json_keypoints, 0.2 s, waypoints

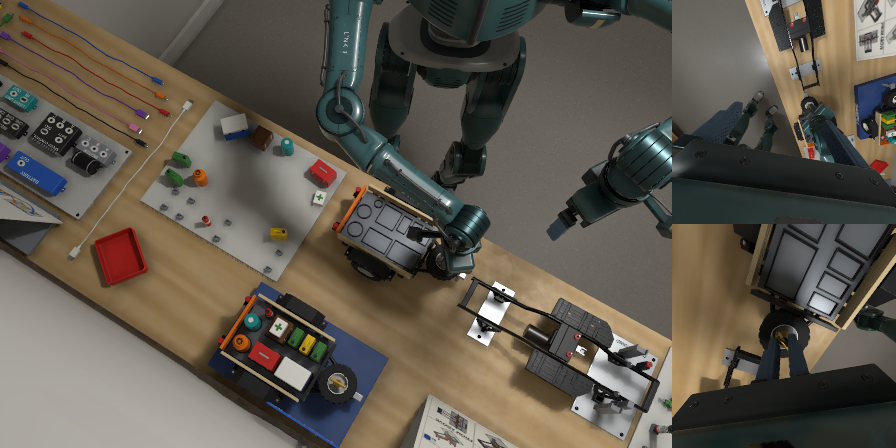R 520 21 956, 1 0 -100, -97 -23 -1, 13. L 516 187 1269, 0 0 -100, 57 -82 0, 110. Base. Camera 880 -163 2172, -32 -4 -95, -13 99 0
{"right": {"points": [519.7, 21.1, 1075.6, 536.2, 24.6, 955.7, 504.6, 17.0, 955.5]}, "left": {"points": [515.6, 186.5, 1389.0, 552.9, 133.3, 1268.9, 479.4, 240.5, 1269.0]}, "base": [0.0, 0.0, 0.000]}

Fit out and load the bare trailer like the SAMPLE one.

{"right": {"points": [519.9, 20.9, 1075.6, 534.8, 23.9, 955.7, 506.1, 17.5, 955.6]}, "left": {"points": [515.4, 186.3, 1388.8, 552.7, 133.2, 1268.7, 479.1, 240.4, 1268.8]}}
